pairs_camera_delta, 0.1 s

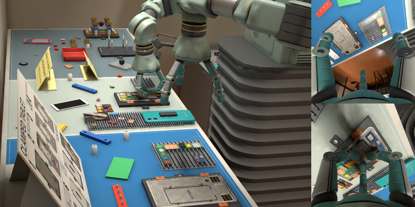R -27 -32 1792, 7 92 39, 53 30 -80, 18, tips 0 -17 133, 14 9 133, -14 9 133. L 81 -29 1295, -6 92 39, -22 -39 89, 142, tips 0 82 147, 71 -41 147, -71 -41 147. Base. Camera 696, 6 -92 -39

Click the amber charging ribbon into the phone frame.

R: position x=+0 y=+3 z=+1 rotation rx=-0.1 ry=-0.2 rz=+0.1 thumb thumb_x=+0 thumb_y=+0 thumb_z=+0 index index_x=+0 index_y=+0 index_z=+0 middle middle_x=+0 middle_y=+0 middle_z=+0 | L: position x=+0 y=+0 z=+0 rotation rx=+0.1 ry=+0.0 rz=+0.0 | base forward=+0 left=+0 turn_left=+0.0
